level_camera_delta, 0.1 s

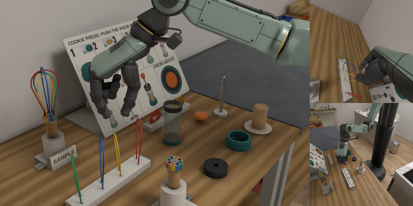R -84 370 671, 1 100 0, -99 1 -15, 9, tips 20 36 148, 21 76 150, 8 53 90, -13 48 80. Camera 567, 0 46 89, 100 0 0

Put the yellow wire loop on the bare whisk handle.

R498529505500500500499t500500500i500500500m501500500r500500500
